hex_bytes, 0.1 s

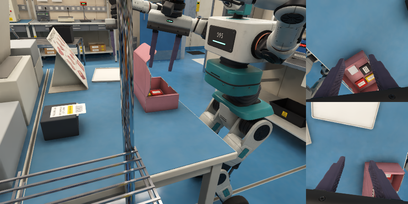R -161 250 1064, 7 98 -20, 98 -3 20, 56. L 33 197 678, -14 98 15, -99 -15 8, 56. Base. Camera 431, 1 45 89, 100 -3 0

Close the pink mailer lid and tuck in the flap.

7ED80C80280080080090A87F89785D8307EA6878FD800800800
